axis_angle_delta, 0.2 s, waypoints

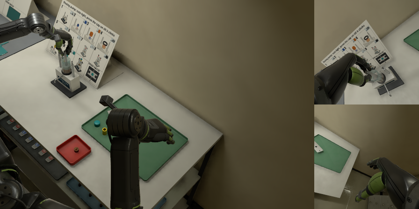R 418 -324 1227, 0 0 -100, 100 0 0, 96, tips 15 -12 123, 21 106 124, 4 106 125, -13 107 122, -28 104 102. L 549 405 1015, 0 0 -100, -99 -15 0, 8, tips 15 -34 124, 25 -57 125, 6 -59 125, -10 -43 56, -22 -42 51. Base. Camera 9 -709 2017, 50 46 -74, 75 -65 11

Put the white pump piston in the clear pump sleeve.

right position: 0.0 0.0 0.0
left position: 0.0 0.0 0.8; gripper: 4.2; thumb: 0.0 2.1 0.0; index: 0.0 -2.2 0.0; middle: 0.0 -2.1 0.0; ring: 0.0 0.0 0.4; little: 0.1 0.2 0.3
base: 0.0 0.0 0.0
